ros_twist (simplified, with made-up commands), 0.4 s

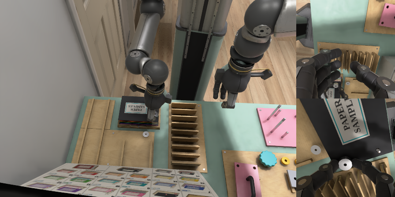R 369 -101 66, 1 0 -100, -100 8 -1, 21, tips 0 -21 144, 23 101 130, 0 18 146, -23 98 133. L 353 119 217, 1 0 -100, 98 20 1, 15, tips 0 17 145, 23 -16 147, 0 -15 147, -23 -16 147. Base. Camera 793 0 783, -55 -17 -82, -26 96 -2

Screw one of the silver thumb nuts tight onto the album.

right_twist: {linear: {x: 0.003, y: 0.003, z: -0.001}, angular: {x: 0.02, y: 0.01, z: -2.07}}
right_gripper: {position: 0.005}
right_thumb: {thumb_x: 0.000, thumb_y: 0.009, thumb_z: -0.004}
right_index: {index_x: 0.000, index_y: -0.015, index_z: 0.013}
right_middle: {middle_x: 0.000, middle_y: -0.009, middle_z: -0.005}
right_ring: {ring_x: 0.000, ring_y: -0.022, ring_z: 0.019}
left_twist: {linear: {x: 0.000, y: 0.000, z: 0.000}, angular: {x: 0.00, y: 0.00, z: 0.00}}
left_gripper: {position: 0.015}
left_thumb: {thumb_x: 0.000, thumb_y: 0.000, thumb_z: 0.000}
left_index: {index_x: 0.000, index_y: 0.000, index_z: 0.000}
left_middle: {middle_x: 0.000, middle_y: 0.000, middle_z: 0.000}
left_ring: {ring_x: 0.000, ring_y: 0.000, ring_z: 0.000}
cmd_vel: {linear: {x: 0.000, y: 0.000}, angular: {z: 0.000}}
